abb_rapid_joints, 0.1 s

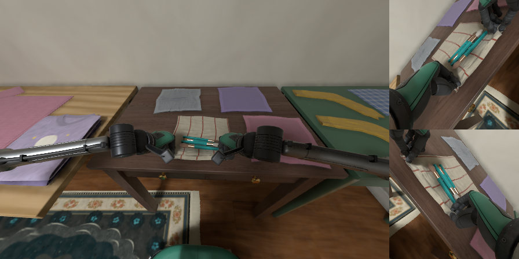R joints 82 56 -85 131 41 -70 60, 449 -105 785, 1 0 -100, 94 35 0, 0, tips 16 45 121, 21 57 125, 4 56 124, -12 53 122, -27 55 109. L joints 86 64 -89 132 43 -59 58, 452 102 785, 2 -1 -100, -92 38 -2, 0, tips 14 -49 122, 24 -47 125, 4 -50 126, -12 -47 122, -28 -49 109. Torso joints 153. Base. Head 3 32. Camera 181 -19 1197, 70 6 -71, 5 -100 -3
T_ROB_R: MoveAbsJ [82.5,55.6,-84.7,131.3,40.9,-69.6,60.5], vmax, fine, tool0;
T_ROB_R: g_MoveTo 0.0;
T_ROB_R: Set_thumb [16.2,44.9,121.1];
T_ROB_R: Set_index [21.1,57.5,125.3];
T_ROB_R: Set_middle [4.2,55.6,124.1];
T_ROB_R: Set_ring [-12.3,53.0,121.8];
T_ROB_R: Set_little [-27.4,54.7,109.1];
T_ROB_L: MoveAbsJ [86.0,63.8,-89.4,132.2,42.7,-59.0,57.5], vmax, fine, tool0;
T_ROB_L: g_MoveTo 0.0;
T_ROB_L: Set_thumb [14.5,-49.2,122.5];
T_ROB_L: Set_index [24.2,-47.2,124.7];
T_ROB_L: Set_middle [3.7,-50.1,125.5];
T_ROB_L: Set_ring [-12.3,-47.3,122.0];
T_ROB_L: Set_little [-28.0,-49.0,109.2];
Set_torso [153.5];
Set_base [0.0,0.0,0.0];
Set_head [3.0,31.9];

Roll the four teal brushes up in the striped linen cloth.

T_ROB_R: MoveAbsJ [82.4,55.5,-84.8,131.1,40.8,-69.5,60.4], vmax, fine, tool0;
T_ROB_R: Set_thumb [18.2,62.4,112.8];
T_ROB_R: Set_index [20.0,42.6,119.2];
T_ROB_R: Set_middle [4.5,49.9,122.0];
T_ROB_R: Set_ring [-12.3,52.0,121.8];
T_ROB_R: Set_little [-27.4,54.1,109.1];
T_ROB_L: MoveAbsJ [85.9,63.8,-89.5,132.0,42.7,-58.9,57.5], vmax, fine, tool0;
T_ROB_L: Set_thumb [18.8,-71.4,110.7];
T_ROB_L: Set_index [19.2,-34.9,118.4];
T_ROB_L: Set_middle [4.6,-41.8,121.0];
T_ROB_L: Set_ring [-12.3,-47.6,122.0];
T_ROB_L: Set_little [-27.8,-49.7,109.2];
Set_base [-0.1,0.2,0.0];
